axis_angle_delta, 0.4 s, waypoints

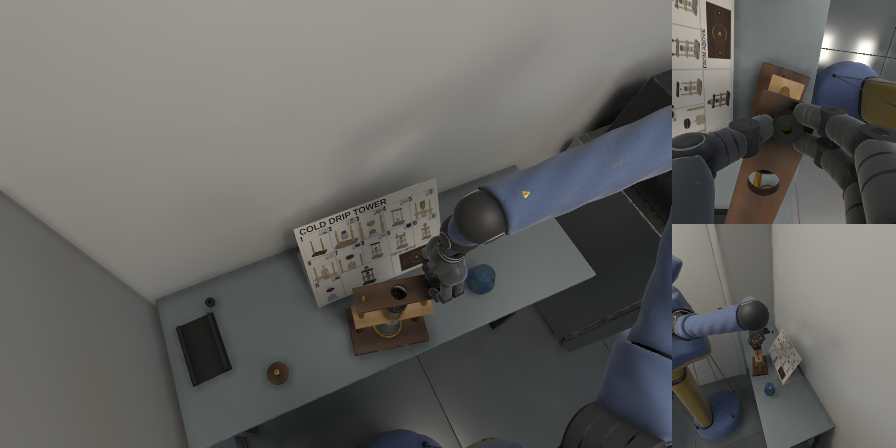R 486 -299 355, -1 0 -100, -99 14 1, 16, tips 0 -20 175, 15 18 177, -15 19 177. Base. Camera 322 87 1342, 39 -25 -89, -56 -83 -1

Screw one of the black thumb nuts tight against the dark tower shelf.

position: -0.1 0.0 0.1; rotation: 0.01 0.12 0.99 2.7; gripper: 0.1; thumb: 0.0 1.1 -0.4; index: 0.0 -0.8 -0.2; middle: 0.0 -0.9 -0.3
base: 0.0 0.0 0.0
